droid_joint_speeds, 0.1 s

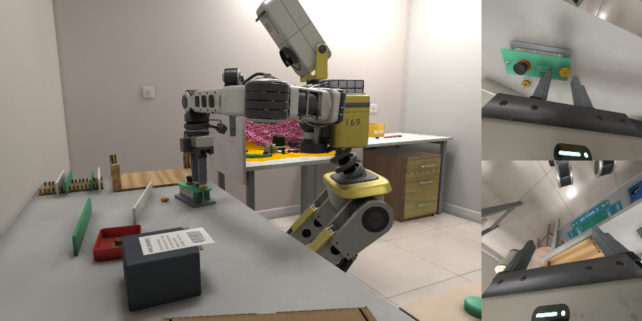R joints 101 52 -76 129 -70 103 -99, 309 -171 915, 0 0 -100, 0 100 0, 110. L joints 95 56 -92 115 -87 90 -93, 398 224 821, 0 0 -100, -47 88 0, 38. Torso joints 258. Base. Camera 284 1124 1022, 0 -99 -17, -100 1 -2

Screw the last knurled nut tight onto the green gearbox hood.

[0.03, -0.02, 0.01, -0.04, 0.03, 0.02, -0.01, 0.00, 0.00, -0.33, 0.03, -0.49, 0.04, 0.03, 1.35, 0.65, -0.014, 0.000, 0.000, 0.00]
